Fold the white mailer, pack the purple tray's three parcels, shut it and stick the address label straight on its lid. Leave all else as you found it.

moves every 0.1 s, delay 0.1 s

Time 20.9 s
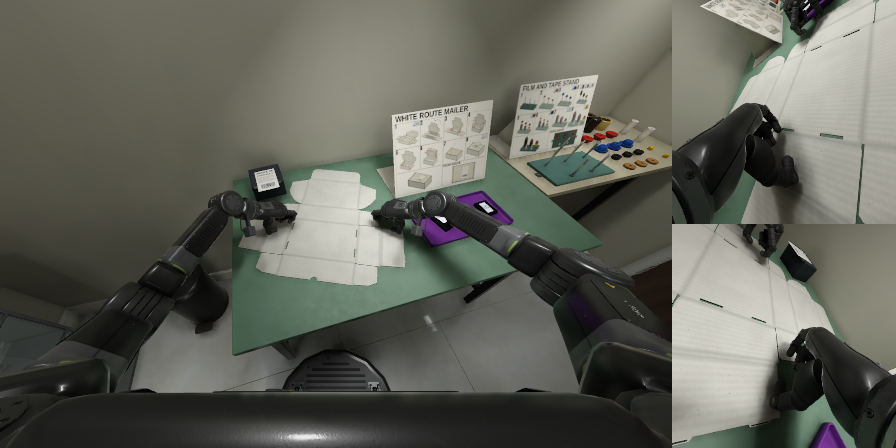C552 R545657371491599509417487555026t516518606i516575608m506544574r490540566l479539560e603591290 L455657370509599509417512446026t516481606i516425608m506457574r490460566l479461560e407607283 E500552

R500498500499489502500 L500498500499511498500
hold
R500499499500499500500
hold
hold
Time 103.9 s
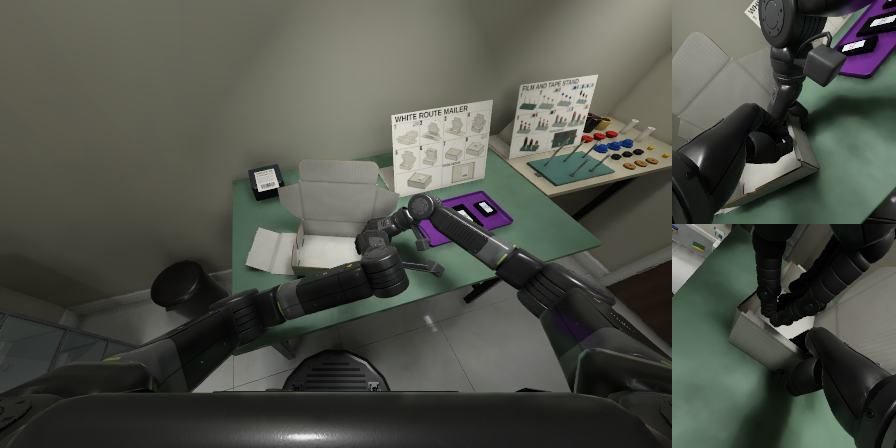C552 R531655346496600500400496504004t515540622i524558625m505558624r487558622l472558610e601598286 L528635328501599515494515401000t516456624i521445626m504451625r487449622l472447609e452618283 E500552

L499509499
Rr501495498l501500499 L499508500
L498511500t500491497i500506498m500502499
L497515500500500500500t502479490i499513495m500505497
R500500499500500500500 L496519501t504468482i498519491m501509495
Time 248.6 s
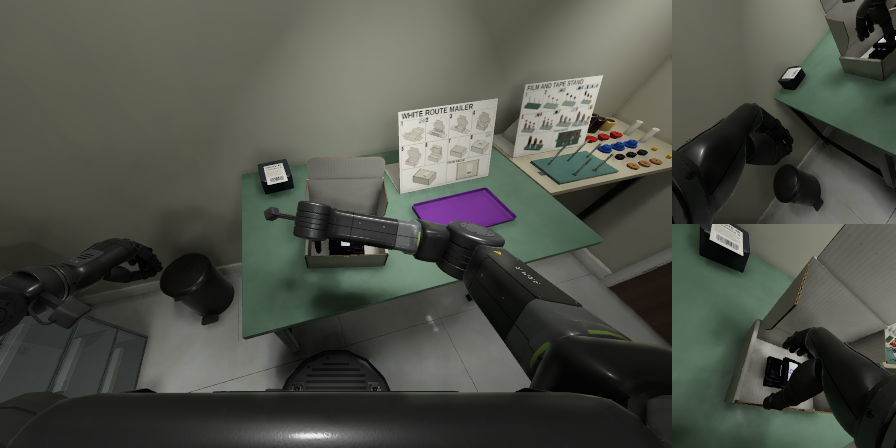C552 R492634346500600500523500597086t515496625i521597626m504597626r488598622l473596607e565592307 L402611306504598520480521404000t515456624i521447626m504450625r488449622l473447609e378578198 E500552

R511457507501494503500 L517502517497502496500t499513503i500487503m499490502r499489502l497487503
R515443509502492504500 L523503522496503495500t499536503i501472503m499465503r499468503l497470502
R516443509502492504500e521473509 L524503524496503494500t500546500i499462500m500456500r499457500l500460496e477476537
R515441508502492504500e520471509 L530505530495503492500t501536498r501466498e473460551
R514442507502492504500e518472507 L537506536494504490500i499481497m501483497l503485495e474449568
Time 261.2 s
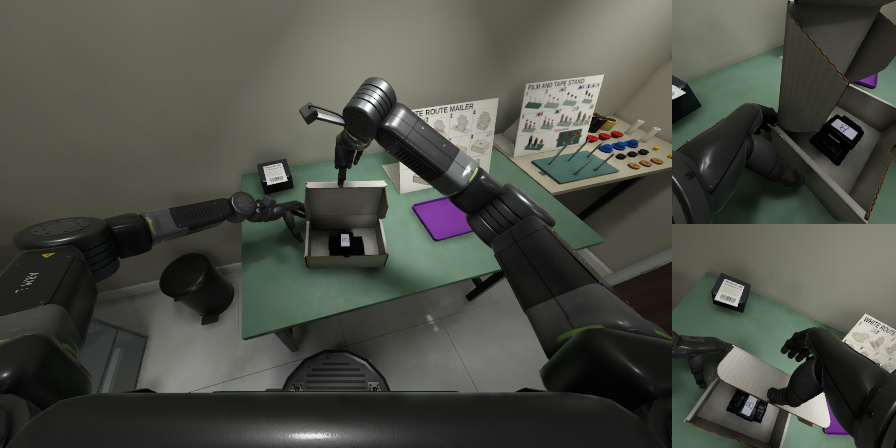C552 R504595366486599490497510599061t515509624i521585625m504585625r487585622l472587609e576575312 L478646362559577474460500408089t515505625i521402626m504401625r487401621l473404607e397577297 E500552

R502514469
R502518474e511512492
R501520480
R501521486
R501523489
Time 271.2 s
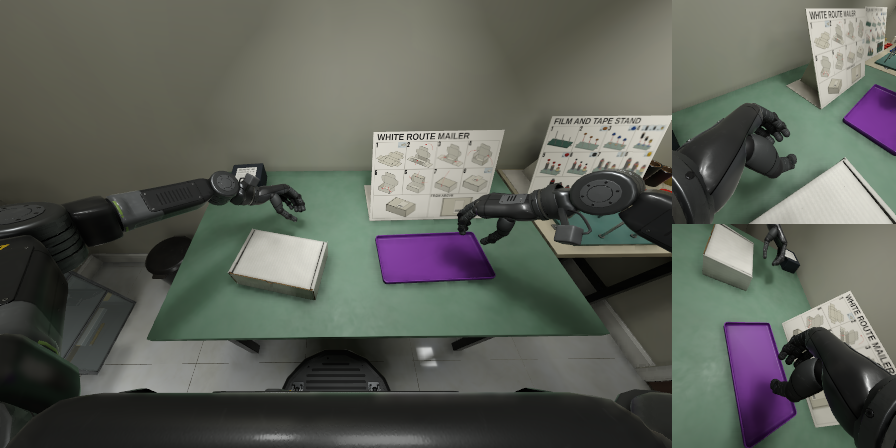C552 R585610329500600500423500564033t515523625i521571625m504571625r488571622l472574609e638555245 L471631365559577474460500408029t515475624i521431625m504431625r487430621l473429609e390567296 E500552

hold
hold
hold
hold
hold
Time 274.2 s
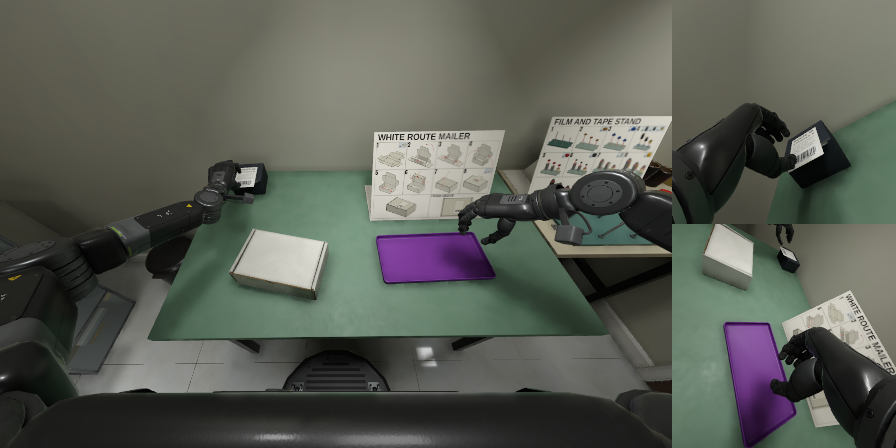C552 R585610329500600500423500564033t515523625i521571625m504571625r488571622l472574609e638555245 L415630404494574567506567426029t515476624i521431625m504431625r487430621l473429609e388580288 E500552

hold
hold
L500509500
L500519499
L500525499
L499523499500499500500
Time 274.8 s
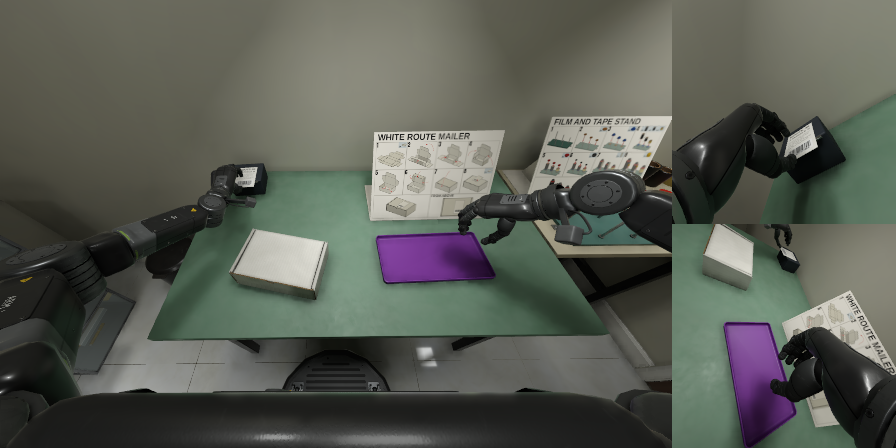C552 R585610329500600500423500564033t515523625i521571625m504571625r488571622l472574609e638555245 L415635405494574567506567426029t515476624i521431625m504431625r487430621l473429609e390583289 E500552

L499519501
L499512504e509506505
L499504506e508501507
L499498507
L499489506
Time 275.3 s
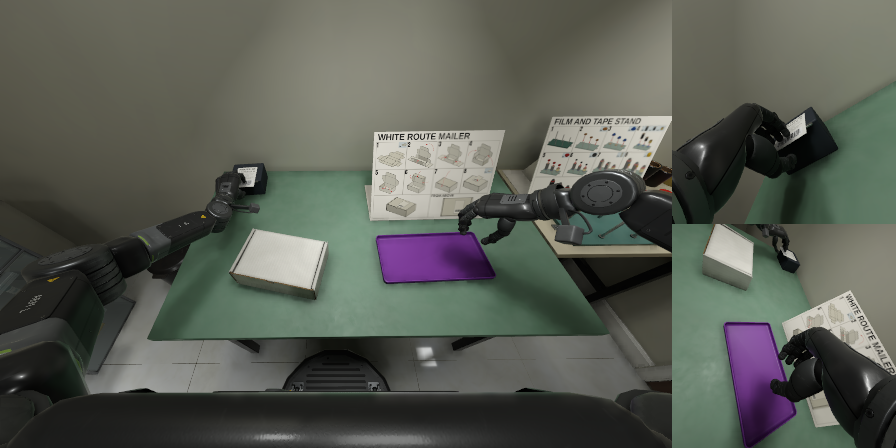C552 R585610329500600500423500564033t515523625i521571625m504571625r488571622l472574609e638555245 L415642406494574567506567426029t515476624i521431625m504431625r487430621l473429609e395587290 E500552

L499483504
L499482503
L499487504
hold
L499497501
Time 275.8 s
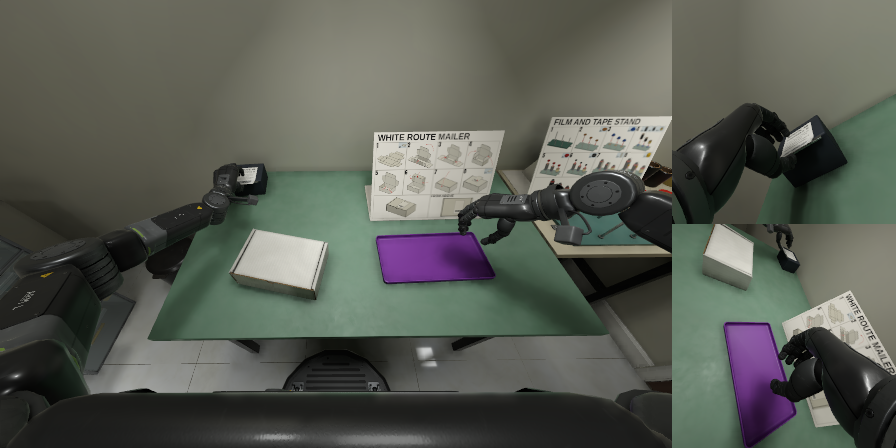C552 R585610329500600500423500564033t515523625i521571625m504571625r488571622l472574609e638555245 L415636409494574566506567426029t515476624i521431625m504431625r487430621l473429609e394584292 E500552

hold
hold
hold
L500500498t500496500i500505500m500505500r500505500l500505500
L500501498
L500502498t500496500i500505500m500505500r500505500l500505500
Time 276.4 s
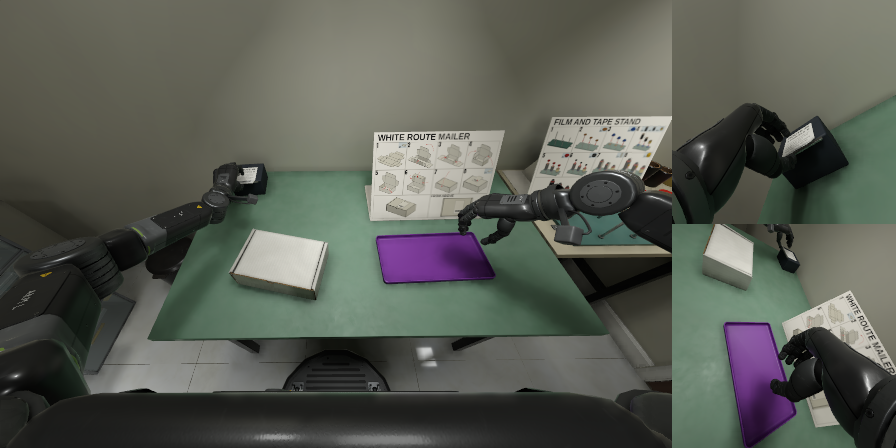C552 R585610329500600500423500564033t515523625i521571625m504571625r488571622l472574609e638555245 L415636409494574566506567426028t515475624i521432625m504432625r487431621l473430609e394584292 E500552

L499502498t500496500i500505500m500505500r500505500l500505500
L500502497i500505500m500505500r500505500l500505500
L500502497t500497500i500505500m500505500r500505500l500505500
Lt500496500i500505500m500506500r500505500l500505500
L499501498t500496500i500505500m500505500r500505500l500505500
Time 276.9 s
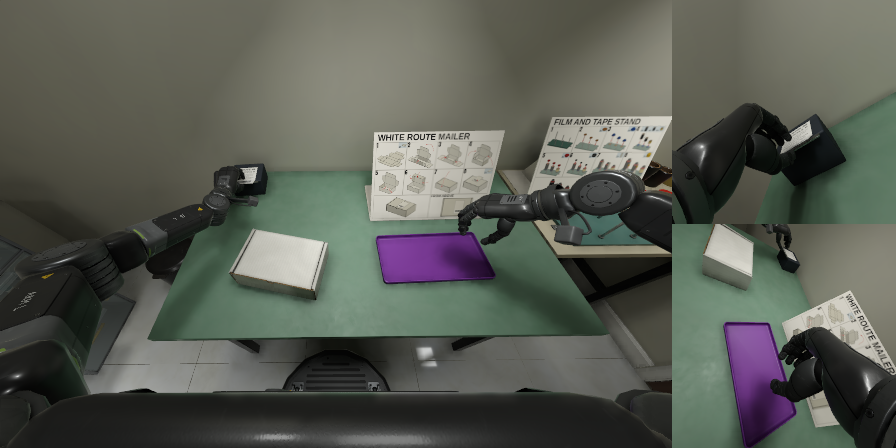C552 R585610329500600500423500564033t515523625i521571625m504571625r488571622l472574609e638555245 L415637408494574566506567426015t515469624i521440625m504440626r487439621l473437609e394585291 E500552

L499502498t500496500i500505500m500506500r500505500l500505500
L499502498t500496500i500506500m500505500r500505500l500505500
Lt500496500r500505500l500504500
L500499499t500496500m500501499
Lt500498500m500502499l500502500
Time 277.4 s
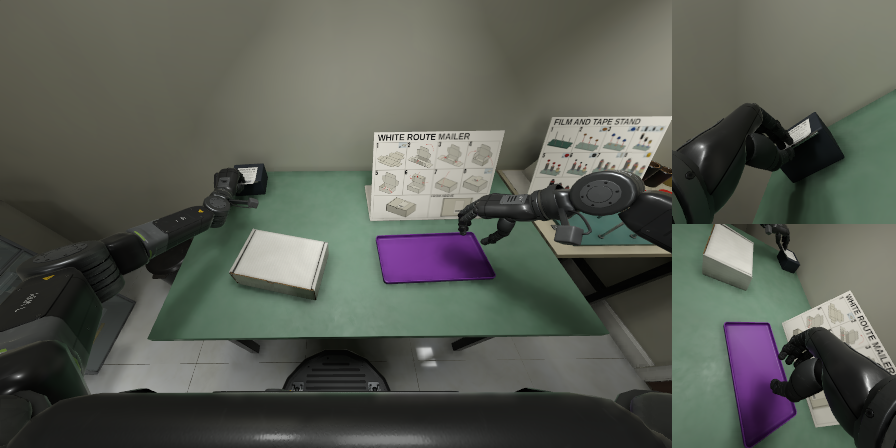C552 R585610329500600500423500564033t515523625i521571625m504571625r488571622l472574609e638555245 L415638408494574567506567426002t515465625i521448626m504448626r487448622l473446609e394586291 E500552

Lt501495498i500505498m500503498r500504500l500505500
Lt501491497i499507498m500504499
Lt501488496i499508497m500504498
hold
L500500499t501487496m500504498r501503499
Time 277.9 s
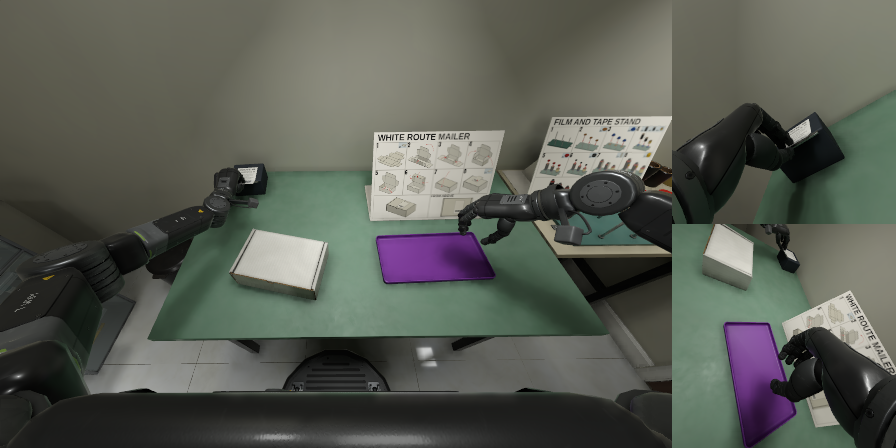C552 R585610329500600500423500564033t515523625i521571625m504571625r488571622l472574609e638555245 L415638408494574567506567426000t515464624i521449626m504449626r487451622l473451609e394586291 E500552

Lt501488496
hold
hold
R478502500500497500500 L500491503
R456505501500493500500 L499481507
R442507502500491500500 L499469513e497482508
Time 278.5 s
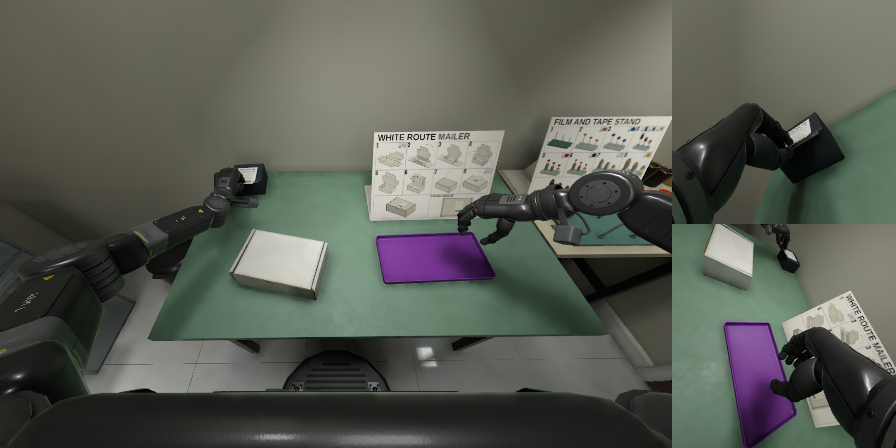C552 R583611329500600500423500563033t515523625i521571625m504571625r488571622l472574609e637556247 L415637408494574567506567426000t515462624i521449626m504449625r487451622l473451609e394585291 E500552

R443506503500492500500 L498463514e496477509
R443507502500492500500 L498452511e491471507
R443506501501491500500 L500444504e486467501
R443506500501491500500 L507449487501501500500e479471490
R443506500500491500500 L515462471503503500500e476479482
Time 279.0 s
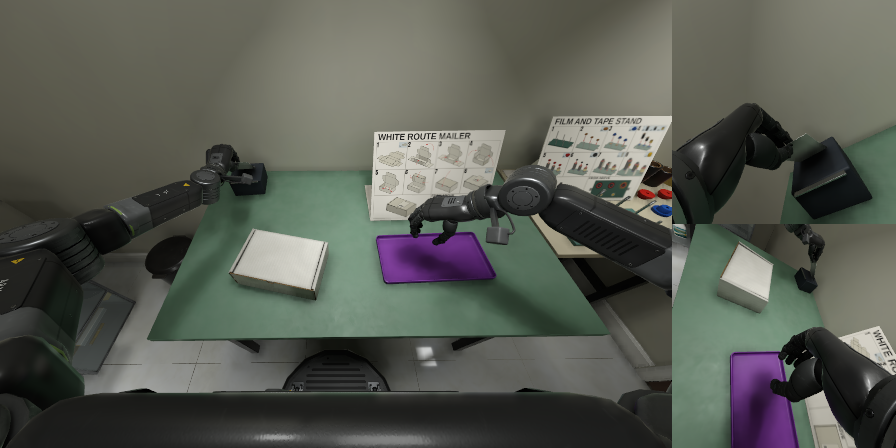C552 R554614330500600500414500551033t515523625i521571625m504571625r488571622l472574609e631569265 L415617413494574567506567426000t515461624i521450625m504449625r488454621l473451609e391573294 E500552

R444507501500492500500 L522483457503505500500
R444507502500492500500 L527495451504506499500
R444506502501491500500 L530503447504506499500
R444507502501491501500 L530504447505506499500e485505476
R445507501500491501500 L530504447505506500500
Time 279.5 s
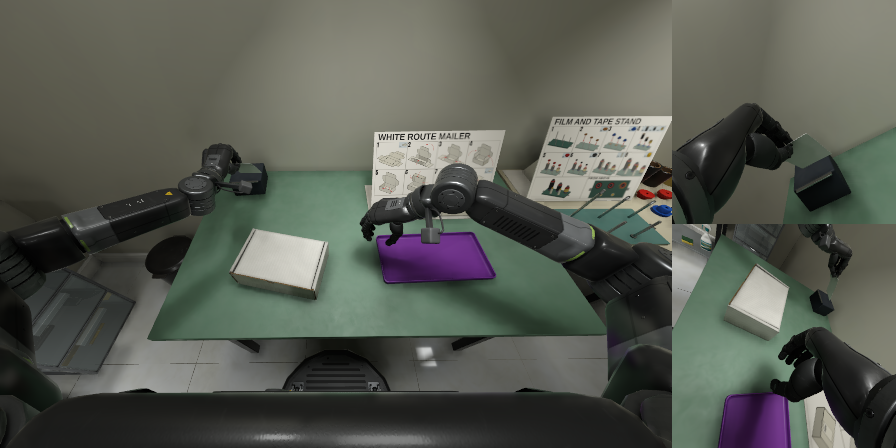C552 R526618332501600500407501537033t515523625i521571625m504571625r488571622l472574609e615580285 L426608394500571571501571429000t515461624i521450625m504449625r488454621l473451609e380569282 E500552

R444507501500492500500 L532504446504506500500
R445506501501492500500e455507530 L531504447504506500500
R448506501501492500500 L531504446504506499500
R467503501 L531505447505506499500e496507488
R487501499 L532504447505506499500
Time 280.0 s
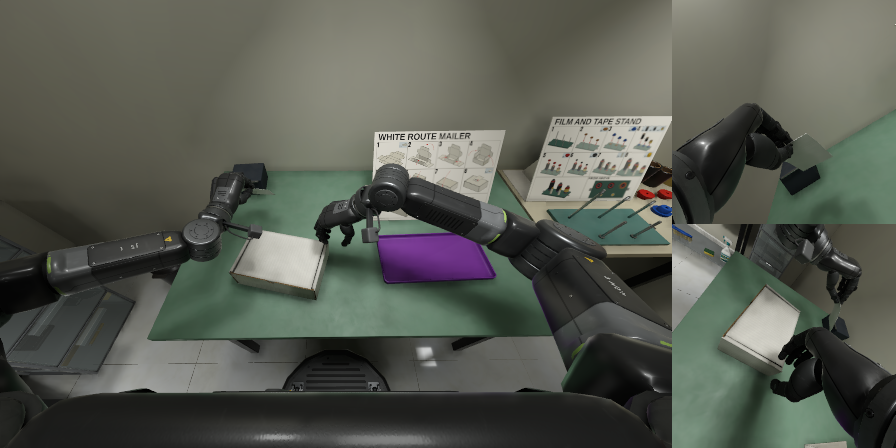C552 R498622333501600500403501523033t515523625i521571625m504571625r488571622l472574609e593585301 L441610367507565575495576435000t515461624i521450625m504449625r488454621l473451609e375572272 E500552

L533503447505506500500
L533504446504506500500
R502499499500499501500 L532504446504506500500
L529504451504506499500e505516496
L519502468503504499500
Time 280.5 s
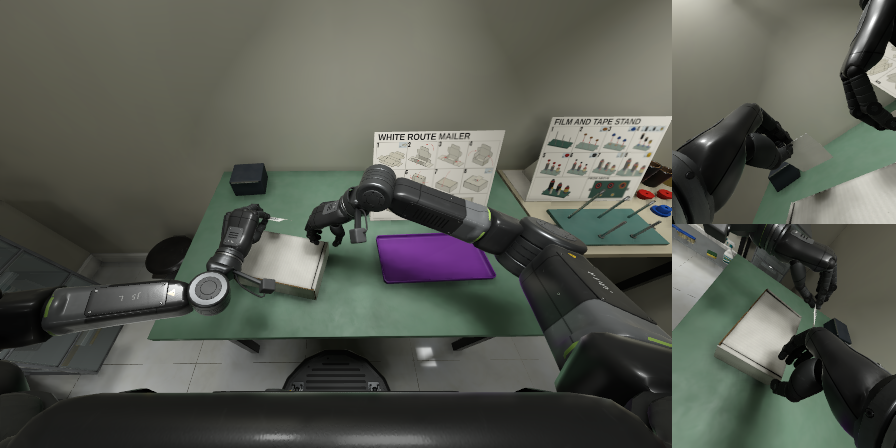C552 R495623333500600500402500522033t515523625i521571625m504571625r488571622l472574609e590586302 L456612341515560579489580441000t515461624i521450625m504449625r488454621l473451609e374578268 E500552

L509500487
R501499500
hold
hold
hold
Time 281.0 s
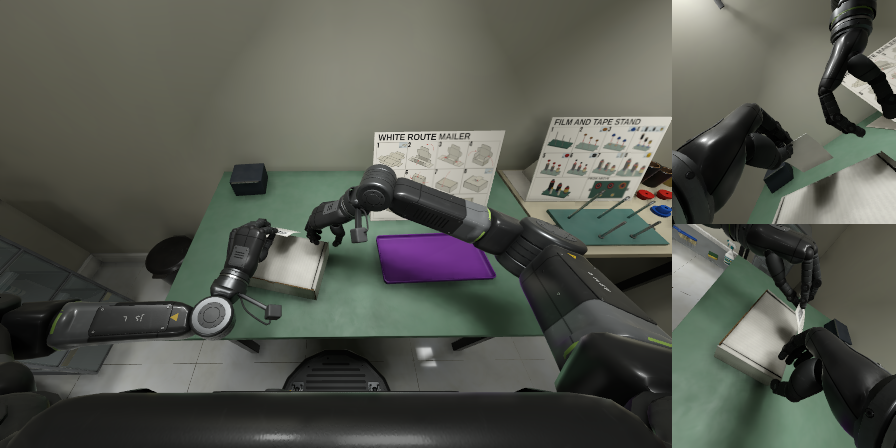C552 R495623333500600500402500521033t515523625i521571625m504571625r488571622l472574609e590586302 L461613333518557580488582444000t515461624i521450625m504449625r488454621l473451609e376581267 E500552

hold
R502499500
L502499500
R502499500
Lt501492497i500507497m501503499
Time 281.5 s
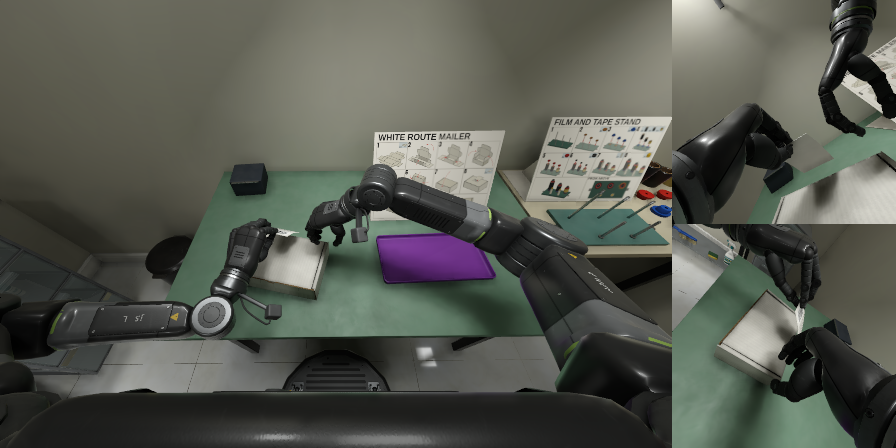C552 R495623333500600500402500521033t515523625i521571625m504571625r488571622l472574609e591586302 L462613333518557580488582444000t515461624i521450625m504449625r488454621l473451609e376582268 E500552

hold
hold
R501499499 L500505497
L500512495500499501500
L501515493
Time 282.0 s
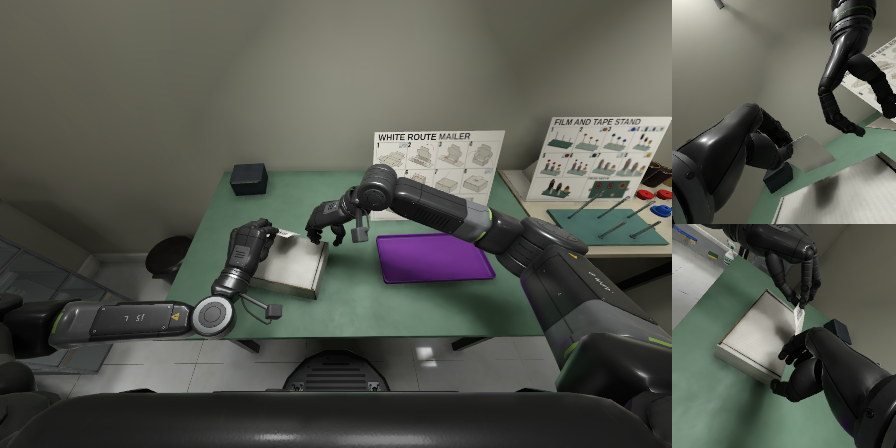C552 R495623333500600500402500521033t515523625i521571625m504571625r488571622l472574609e591586302 L462614333518557580488582444000t515461623i521451625m504449626r488454621l473451609e376582268 E500552

L501514493500499500500
L500511492
R498500500 L499509489500499500500
R485504503 L498508487
R470508506 L498510487
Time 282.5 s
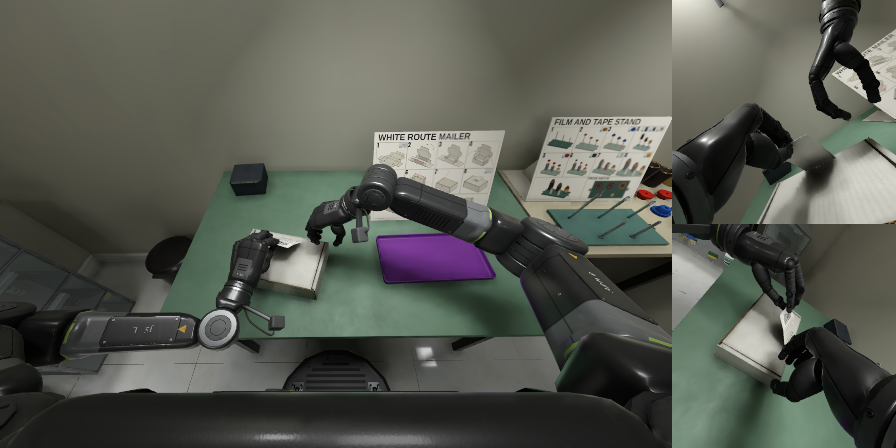C552 R495623333500600500402500521033t515523625i521571625m504571625r488571622l472574609e590586302 L461620329516557580488582444000t515461623i522451625m504449626r488454621l473451609e377586266 E500552

R459511508 L498513488
R456513509 L498515489e502505498
R458514509 L498517490e503506499
R461514508 L499519490e503507499
R466514506 L500521491
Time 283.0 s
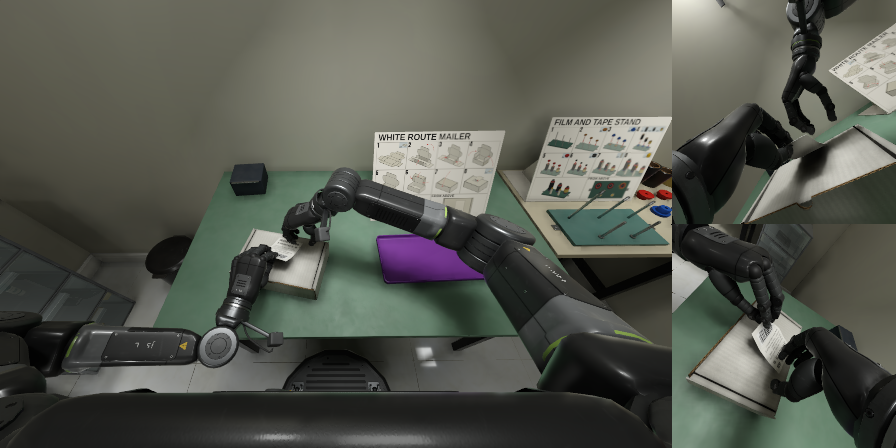C552 R476629337500600500402500521033t515523625i521571625m504571625r488571622l472574609e573588307 L460627323516557580489582444000t515461623i522451625m504449626r488454621l473451609e378588264 E500552

R472515504 L500520493
R482516502 L500516496
R492516500 L501511497i499506498m500504498
R499516499 L501506499
R501515498 Lr500503498
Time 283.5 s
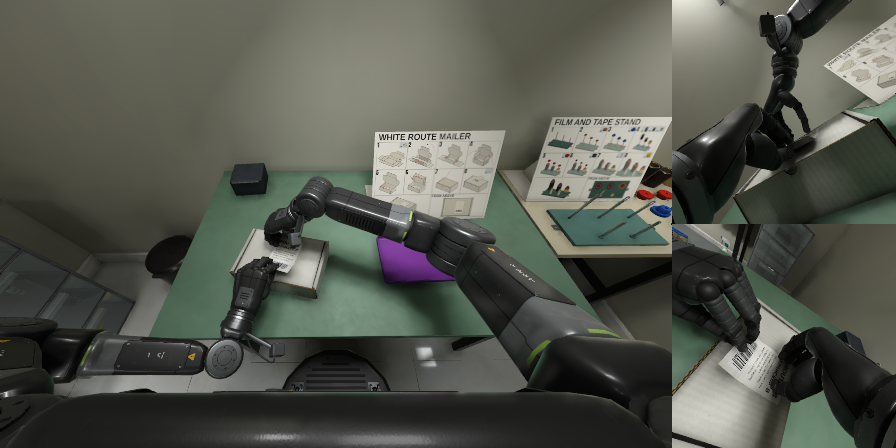C552 R464637340500600500402500521033t515523625i521571625m504571625r488571622l472574609e560591308 L460636321516557580489582444000t515462624i521451625m504449626r488452622l473451609e380592264 E500552

R501512498
Rm500501500
Rt501502500
R503512499t501503500
Rt501504500m500502501
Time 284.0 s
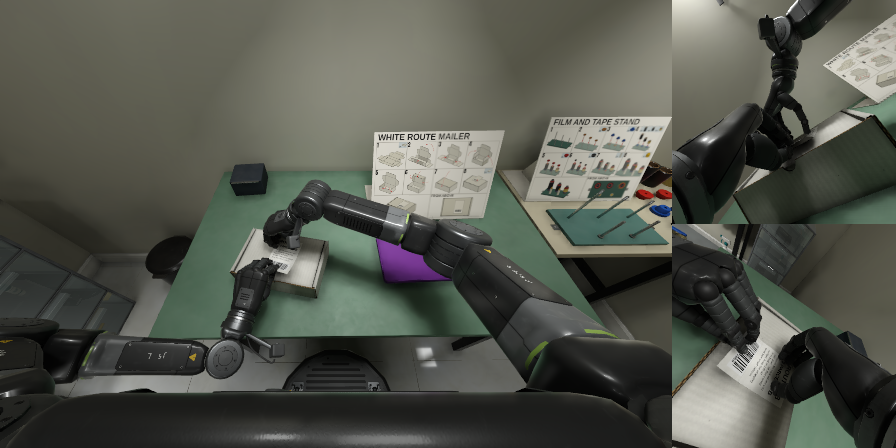C552 R463638340500600500402500521035t514520624i521571625m504570625r488571622l472574609e559592308 L459637321516557580488582444000t515462624i521451625m504450625r487453621l473451609e379592264 E500552

Rt501505499m500501500 Lt501495499i500503499m500502499r501501499
Rt501509499i500497500m500499500 L501499501t501500500i500501500m500501500r500500501
Rt501510499 L502498502t500501500i500499500m500499500r500499500l500499500
Rt502512498i500496499m500498500 L502497503t500501500i500497501m500498500r500498500l500498500
L502497503t500502500i500496501m500497500r500497499l500497500
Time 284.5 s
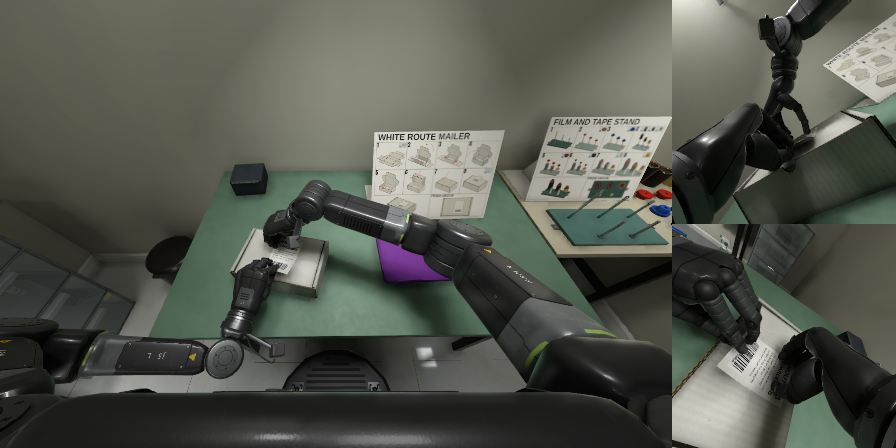C552 R463638340500600501402500521035t514520624i521571625m504570625r488571622l472574609e559592308 L459637321516557580488582444000t514464624i521451625m504450626r487453622l473451609e379592264 E500552

Rt502511499 L501497504t501502500i500496500m500496500r500496500l500496500
Rt502508499i500500501 L501497504t501509500i500488500m500489500r500488500l500489500
Rm500500501 L500498503t502510500i500487501l498487500
Rt501507499 Lt502510500i500490500l500490500
Rt501506499i500502500m500501500 Lt502506500i500495499r500494500l500494500
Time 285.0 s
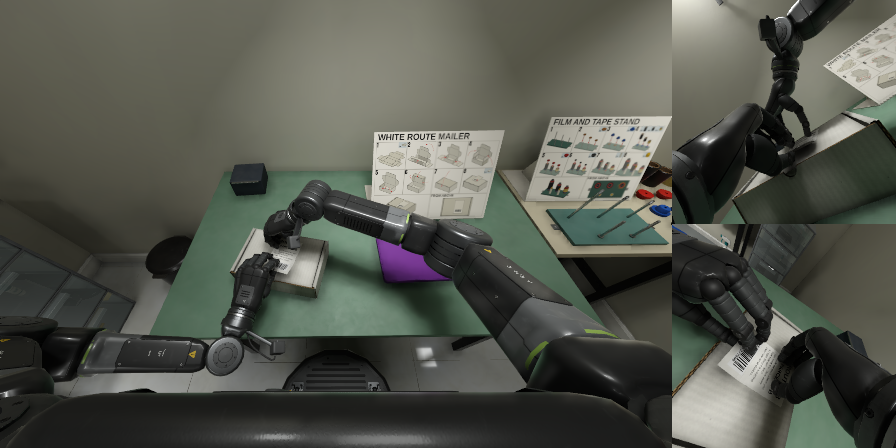C552 R463638340500600501402500521031t514522624i521567625m504568624r488571622l472574609e559592308 L459635322516557580488582444016t514471624i521442626m504439625r487442621l473440609e379592264 E500552

Rt501505500 Lt502505500i500498499
Rt501503500i500503500m500502500 L500500499
Rm500502501 L499499494
Rt501504500 L498498489t502503501
Rt501506500i500500501m500501501 L498497484
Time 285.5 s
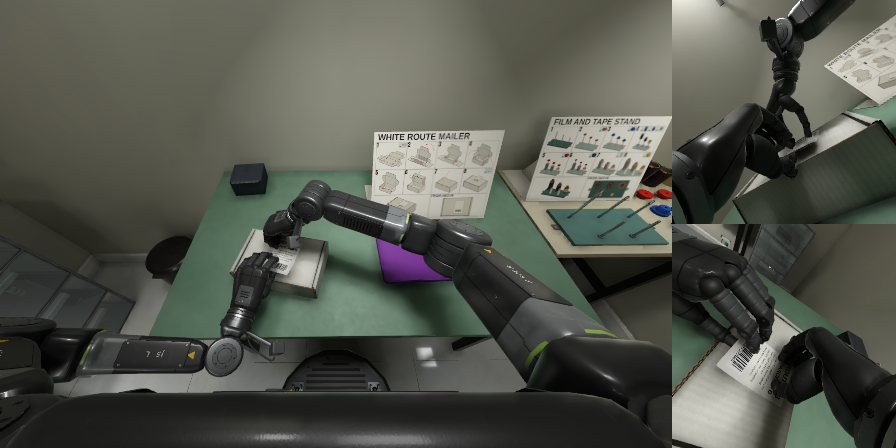C552 R463638340500600500402500521031t515522624i521568624m504569624r488571622l472574609e559592308 L459635321516557581489582444023t516475624i521437625m504437625r487436621l473435609e379592264 E500552

Rt499507499i500499500 L498497481
L497496478t499500500
Rt498505499 L495496479t499496500
Rt498504500 L495496479t499494500e495495492
L496495481t499494500
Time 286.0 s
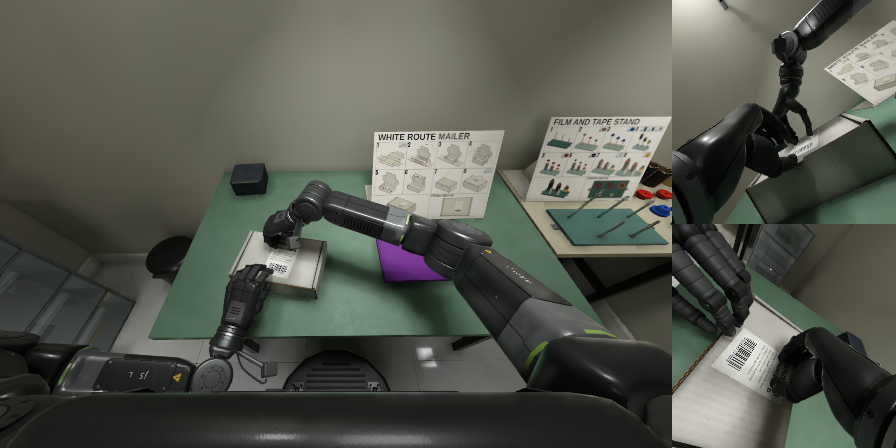C552 R463638340500600501402499521030t517524624i521568625m504570624r488571622l472574609e559592308 L457633311516557580488582444023t516475624i521437625m504437625r487436621l473435609e377591260 E500552

L498497489
L500499496
Ri500500501 Lt500499500
Rt498503500i500501501
Rt498502500
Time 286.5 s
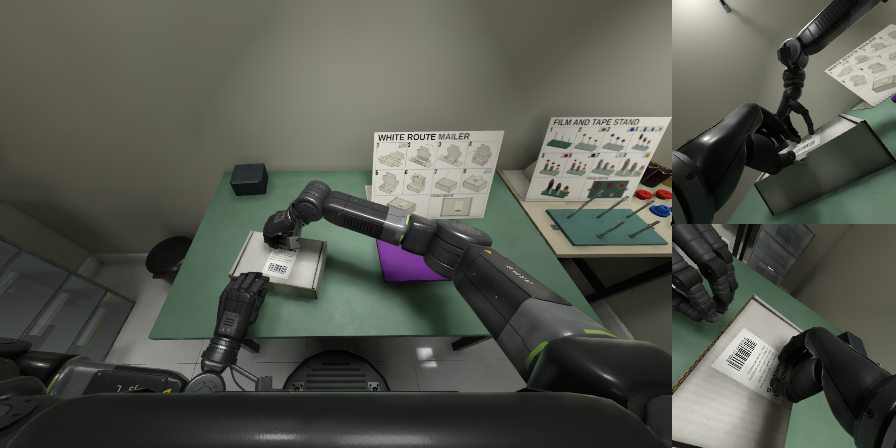C552 R463638340500600500402500521030t517524624i521568625m504570625r488571622l472574609e559592308 L456633307516557580489582444018t515470624i521437625m504437625r487436621l473435609e376589258 E500552

Rt498501500i500502500
hold
Rt498500500 L500501504
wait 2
Rt498502500
Rt498503500
Ri500501500
R503510500500499500500 L501504501
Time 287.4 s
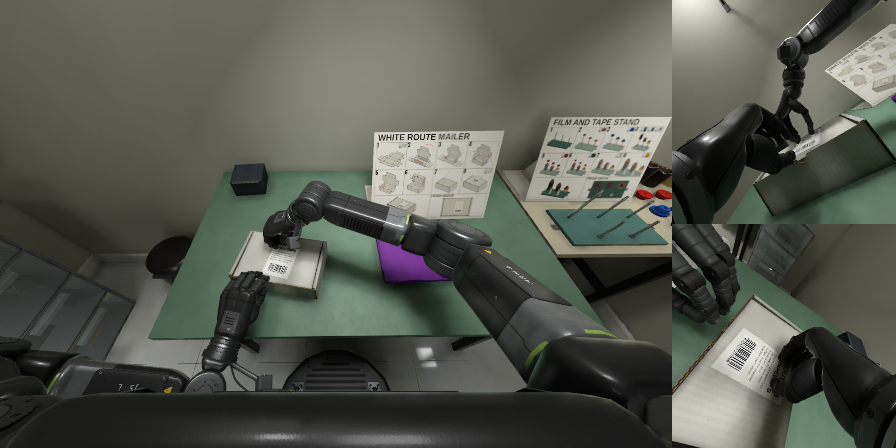C552 R463638340500600501402499521030t517524624i521568625m504569624r488571622l472574609e559592308 L456633307516557580489582444018t515470624i521437625m504437625r487436621l473435609e376589258 E500552

R501506499500497500500 L499516498498499500500
R499503498499496500500t498503500 L498527495497498501500
R499503499499497500500 L497532495496498501500
L498528499
Rt499503500 L500522505498499500500
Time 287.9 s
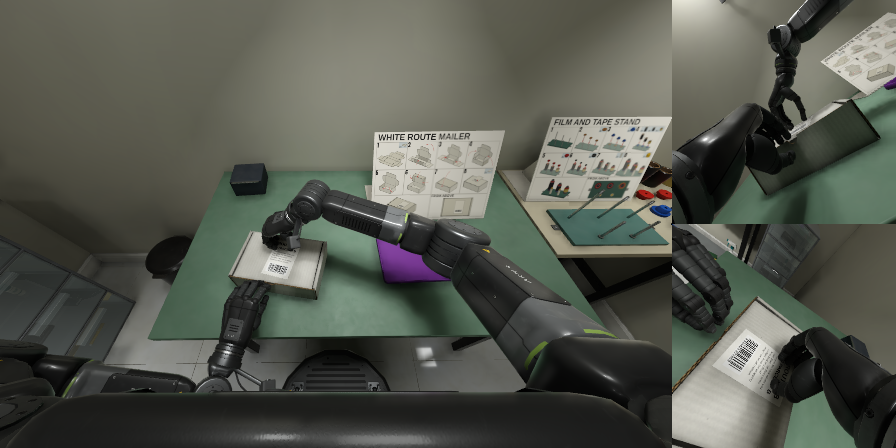C552 R462638339500600500401500517031t516523624i521569625m504569625r488571622l472574609e558592308 L455643305514560579489580441018t515470624i521437625m504437625r487436621l473435609e378593257 E500552

R501503496t499502500 L502513509e506506508
R500503488i500501501 L502505507
R498503480t500501500 L501501503
R497503475m500501500
R498503474m500501500 Lm500498501
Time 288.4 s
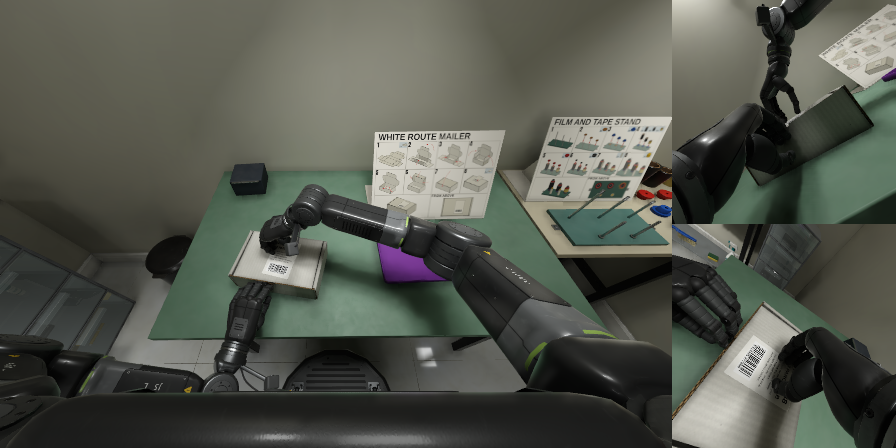C552 R461638335500600500401500517030t514524624i521569625m504570625r488571622l472574609e559593307 L455648307514561578490579440017t515470624i521437625m504438625r487436621l473435609e380596259 E500552

R498502475
R498502475e502504497 Lm500497501
R498501475
R498501478t501499500
R499501487
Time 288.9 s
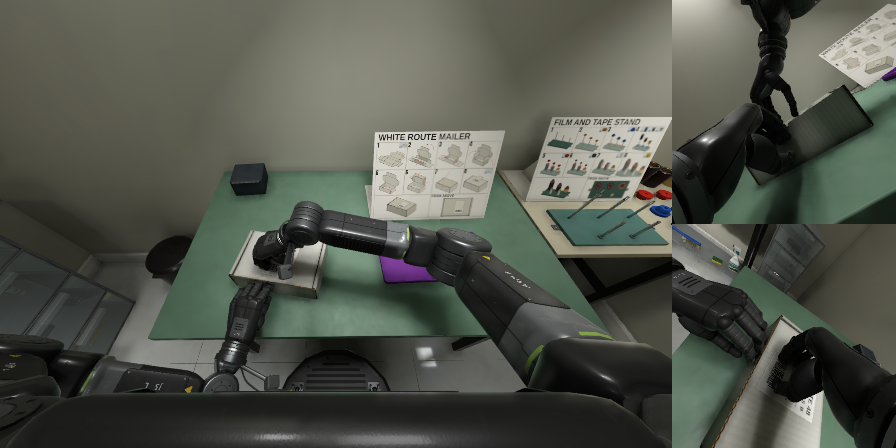C552 R459639322500600500401500517031t514524624i521570626m504570625r488571622l472574609e560595305 L455648307514561578490579440018t515470624i521437625m504437625r487436621l473435609e381596259 E500552

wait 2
Lm500497501
R502499500i500501500 L500498501t500502500i500498500m500495501r500499500l500498500
R502489500t500496501i500504500m500504501r500504500l500503501 L491487499t500507500i500493500m500489500r500493500l500492500
R502476500t500488501i500512500m500512501r500512501l500511501 L478472496t500513500i500487500m500486500r500489500l500489500
R508463499t500481500i500518500m500517500r500515501l500517499 L468461493t500516500i500484500m500483499r501488501l500485500
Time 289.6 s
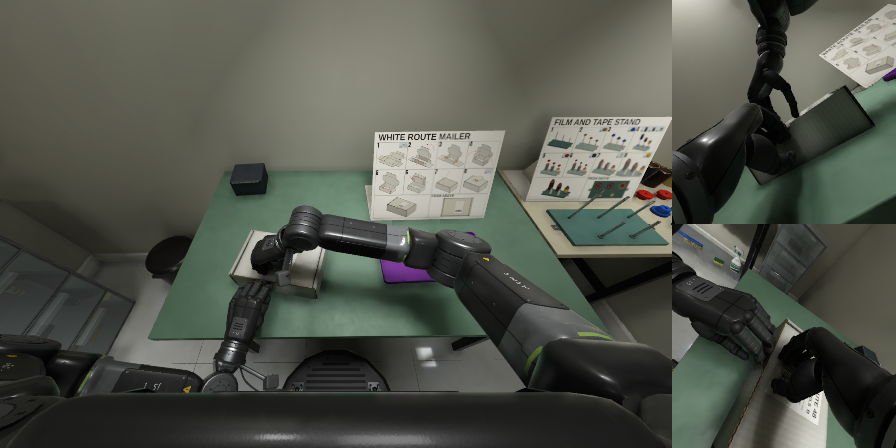C552 R459638319500600500401500517033t515523624i521571626m504571625r488572622l472575610e560596305 L454647307514561578490579440023t515472624i521435625m504433626r487434621l473432609e379594258 E500552

R518458497t500483500i500516500m500516500r500514500l501512498 L464456492t500518500i500482500m500484500r500486501l500483499
R531460495r500509499 L465456493t500516500i500485500m500486500r500485500
R540466493m500504500r500505499l500503499 L468458493i500490500r500487499
R543470493l500501500 L480472496
R544470494l500501500 L491487498m500499500
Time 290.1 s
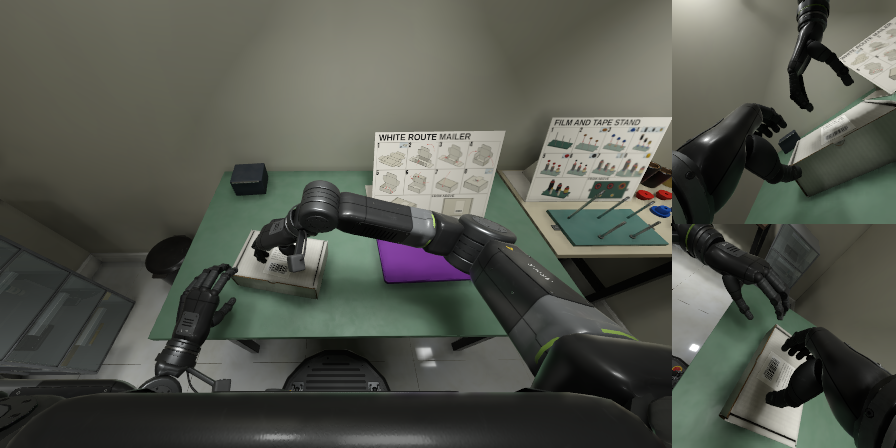C552 R470619318500600500401500517073t514503625i521590626m504590626r487590622l472591608e570589308 L437627304514562578489579439070t515496625i521411625m504410625r487412622l473411609e366569246 E500552

R542472494l500501500 Lr500499500
R538475494
R526483496e522487498
hold
hold
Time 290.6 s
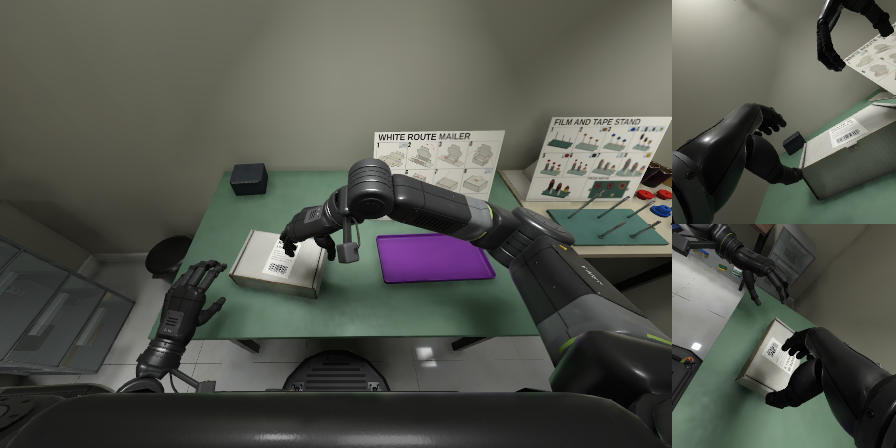C552 R487607315499600500402499517073t514502625i521590626m504590626r487591622l472592608e586582306 L434623303514561578490579440073t515497625i521409625m504409625r488409621l473411609e365565243 E500552

hold
hold
hold
hold
R502500501 L502498499
R502500501
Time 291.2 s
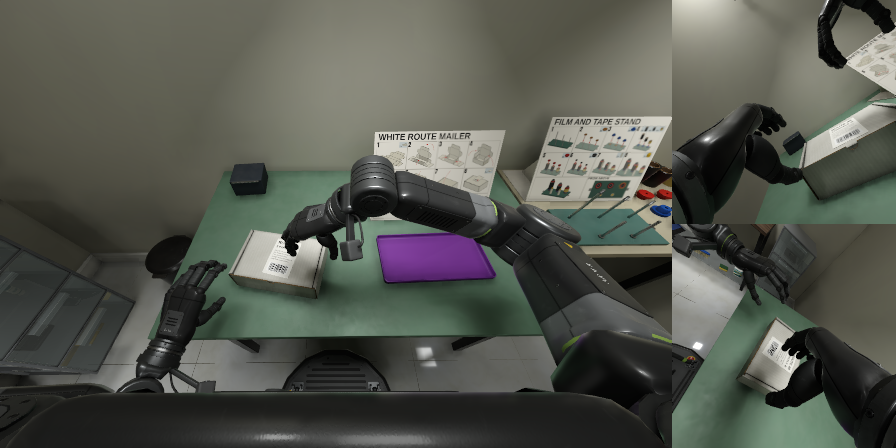C552 R489606314500600500401500517073t514502625i521590626m504590626r487591622l472592608e587581306 L434623303514561578490579440073t515497625i521409625m504409625r488409621l473411609e365564243 E500552

L501499499
hold
hold
hold
hold
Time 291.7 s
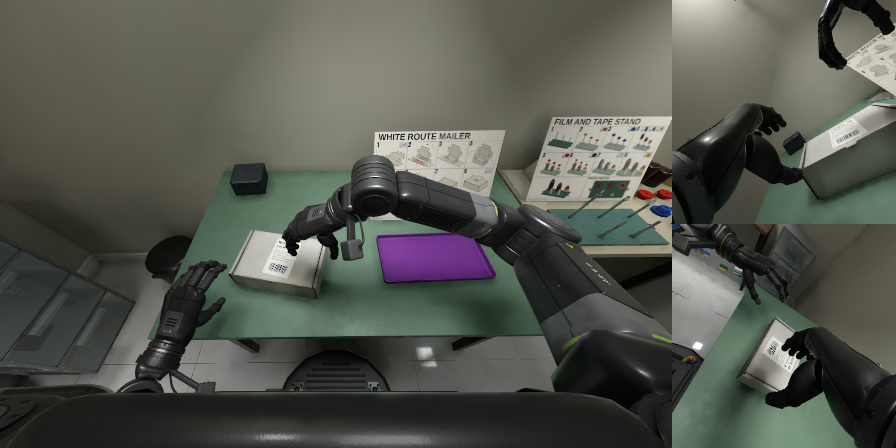C552 R489606315500600500401500517073t514502625i521590626m504590626r487591622l472592608e587582306 L435623303514561578490579440073t515497625i521409625m504409625r488409621l473411609e365564243 E500552

hold
hold
hold
hold
hold
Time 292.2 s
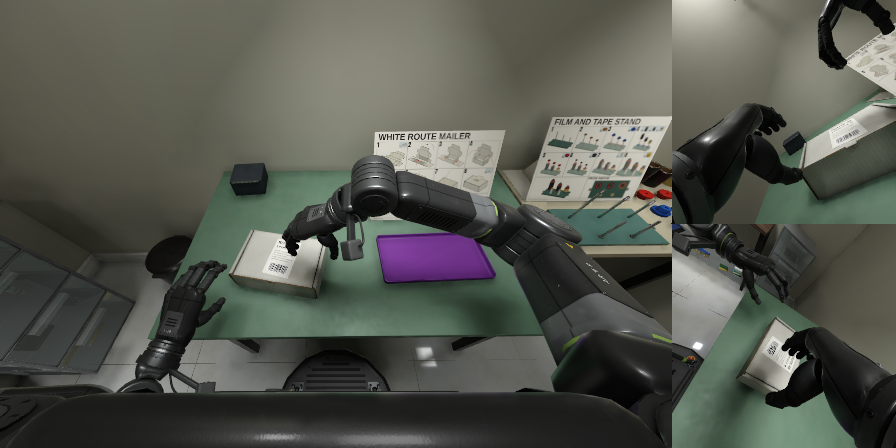C552 R489606315500600500401500517073t514502625i521590626m504590626r487591622l472592608e587582306 L434623303514561578490579440073t515497625i521409625m504409625r488409621l473411609e365564243 E500552

done
